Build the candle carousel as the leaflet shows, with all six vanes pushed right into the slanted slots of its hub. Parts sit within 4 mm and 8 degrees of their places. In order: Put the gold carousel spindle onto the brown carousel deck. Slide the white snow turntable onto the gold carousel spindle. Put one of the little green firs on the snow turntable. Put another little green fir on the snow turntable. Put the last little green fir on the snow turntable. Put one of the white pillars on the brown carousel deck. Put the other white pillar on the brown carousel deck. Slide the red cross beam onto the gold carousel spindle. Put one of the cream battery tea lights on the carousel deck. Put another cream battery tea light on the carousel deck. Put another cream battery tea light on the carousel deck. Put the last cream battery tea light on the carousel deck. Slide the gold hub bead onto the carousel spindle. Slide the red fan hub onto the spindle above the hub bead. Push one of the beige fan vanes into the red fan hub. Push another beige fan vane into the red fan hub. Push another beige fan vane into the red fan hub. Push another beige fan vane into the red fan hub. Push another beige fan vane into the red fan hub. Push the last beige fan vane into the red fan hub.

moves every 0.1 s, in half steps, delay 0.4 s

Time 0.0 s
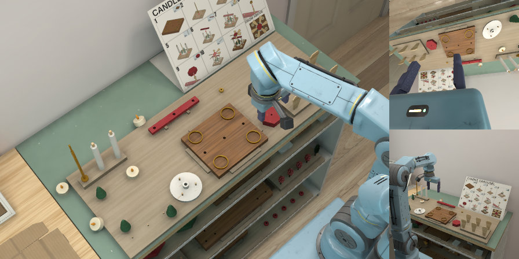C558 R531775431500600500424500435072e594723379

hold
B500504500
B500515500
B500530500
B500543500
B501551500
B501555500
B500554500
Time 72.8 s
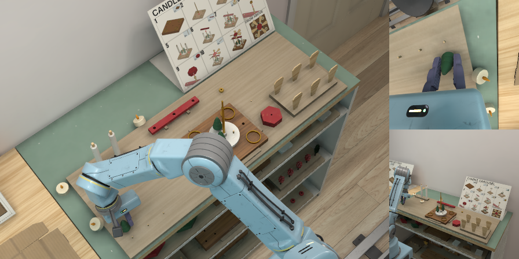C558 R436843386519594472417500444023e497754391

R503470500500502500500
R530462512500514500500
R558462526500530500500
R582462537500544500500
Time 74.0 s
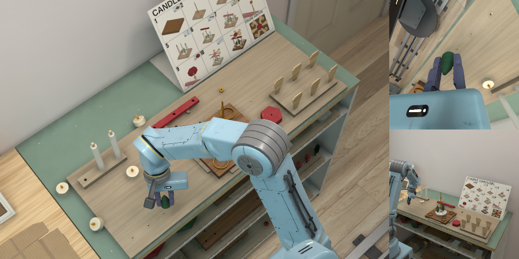C558 R464829398502594466400500493022e524735386

R604470548499554498500
R602472553500556500500
R601474558500556500500
R585480573499558498500
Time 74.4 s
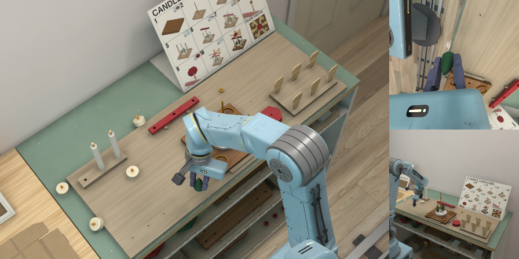C558 R490821410486594469408499539022e541728377

R567484590500562500500
R541494605502562499500
R520502616502560499500
R502510623500558500500
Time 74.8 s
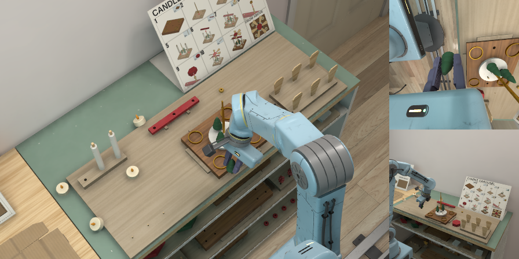C558 R512815422475594477432500574022e551725370

R493518615500552500500e485524578
R489534590503540500500
R493548559503526500500
R495550529501512502500
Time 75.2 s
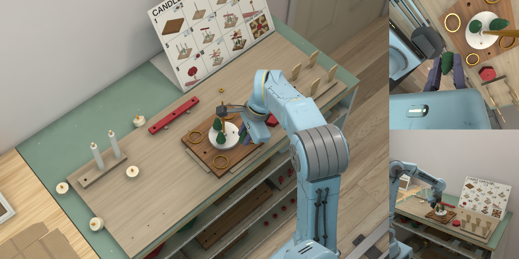C558 R520814446468594490473500596022e552727378

R496544511500504500500
R498526501
hold
hold
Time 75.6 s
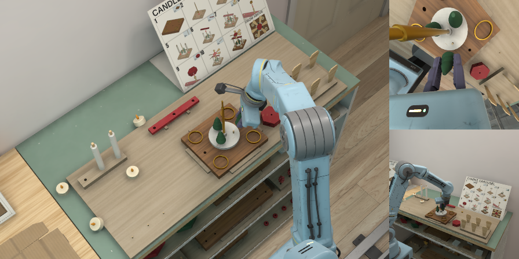C558 R519822463466594499499500600022e548732393

hold
hold
hold
hold
hold
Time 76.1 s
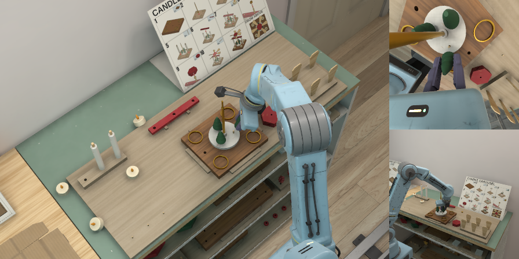C558 R518827463466594500500500600022e547734396

hold
R490504500
R480508500500500497500
R479512499
R484512499500500497500
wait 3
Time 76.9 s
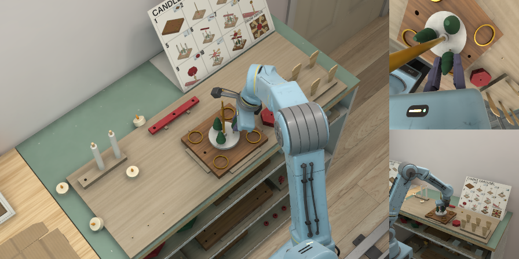C558 R515828463467595500500500600022e546734397

R500500500
hold
R500504500
R500508500
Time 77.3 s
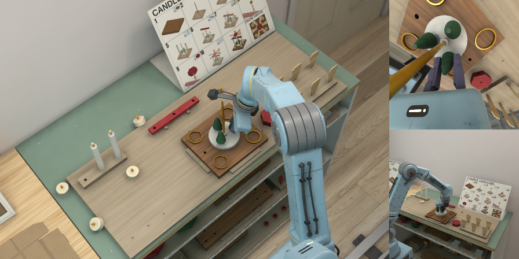C558 R514829463468595500500500600022e545734397

R500508500
R502506499
R502508499
R500510500
R500510500
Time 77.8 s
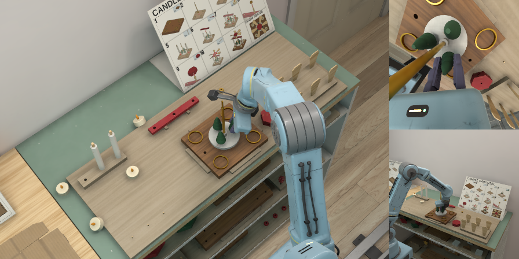C558 R514830463468595500500500600022e545735398

R500508500
R500504500
R500502500
hold
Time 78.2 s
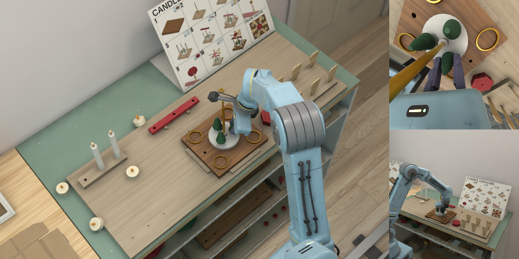C558 R514832463468595500500500600022e544735399

hold
hold
R500500500500500500513
hold
